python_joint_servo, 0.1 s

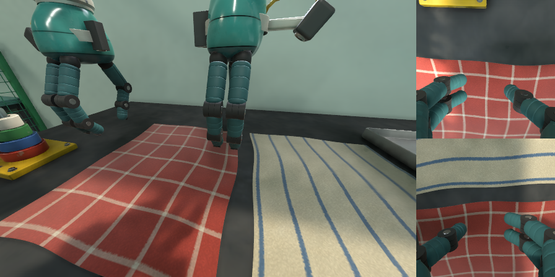R joints 108 32 -71 110 -92 94 103, 377 38 80, 1 -2 -100, -100 4 -1, 46, tips 0 -33 145, 12 31 147, -12 31 147. L joints 86 88 -60 135 -87 85 68, 370 254 77, 0 0 -100, 100 -1 0, 46, tips 0 32 145, 12 -31 146, -12 -31 147. Torso joints 408. Base. Head 14 29. Camera 187 23 163, 85 22 -48, 25 -97 0
right.servo_j([1.879, 0.556, -1.235, 1.919, -1.605, 1.643, 1.798])
right.gripper.move(0.046)
right.move_thumb(0.000, -0.033, 0.145)
right.move_index(0.012, 0.031, 0.147)
right.move_middle(-0.012, 0.031, 0.147)
left.servo_j([1.499, 1.535, -1.043, 2.349, -1.512, 1.477, 1.183])
left.gripper.move(0.046)
left.move_thumb(0.000, 0.032, 0.145)
left.move_index(0.012, -0.031, 0.146)
left.move_middle(-0.012, -0.031, 0.147)
torso.move(0.408)
base.move(0.000, 0.000, 0.000)
head.move(0.248, 0.498)

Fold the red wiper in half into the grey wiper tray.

right.servo_j([1.862, 0.547, -1.253, 1.922, -1.629, 1.629, 1.805])
right.gripper.move(0.047)
right.move_middle(-0.012, 0.032, 0.147)
left.servo_j([1.474, 1.523, -1.056, 2.348, -1.548, 1.459, 1.188])
left.gripper.move(0.047)
left.move_middle(-0.012, -0.031, 0.146)
